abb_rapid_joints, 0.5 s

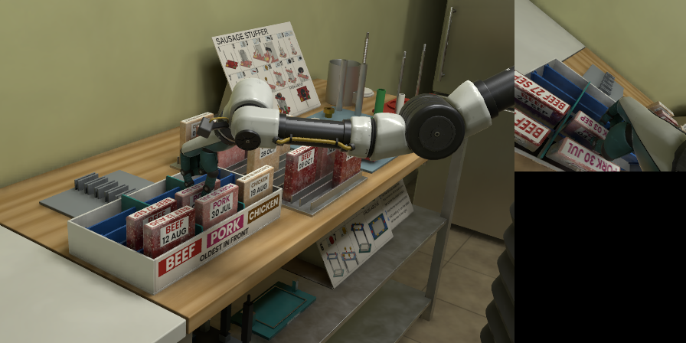R joints 51 -5 41 -26 -62 41, 689 -226 111, 0 1 -100, 85 -52 -1, 8, tips 16 31 124, 15 62 125, 7 45 63, -10 43 56, -22 42 51. Torso joints 448. Base. Camera 497 906 638, 6 -92 -39, -99 -10 6
MoveAbsJ [50.9,-5.3,40.7,-26.2,-62.3,41.1], vmax, fine, tool0;
g_MoveTo 8.0;
Set_thumb [15.7,30.5,124.1];
Set_index [15.3,62.3,125.2];
Set_middle [6.9,44.8,62.6];
Set_ring [-10.0,43.3,55.6];
Set_little [-21.8,42.0,51.3];
Set_torso [448.1];
Set_base [0.0,0.0,0.0];

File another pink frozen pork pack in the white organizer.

MoveAbsJ [51.0,-5.3,42.4,-25.8,-64.1,40.1], vmax, fine, tool0;
g_MoveTo 19.7;
Set_thumb [15.5,22.0,124.3];
Set_index [15.2,70.3,125.3];
Set_middle [6.9,44.3,67.1];
Set_ring [-10.0,40.8,58.1];
Set_little [-21.3,40.5,54.3];
Set_base [0.2,0.1,0.0];
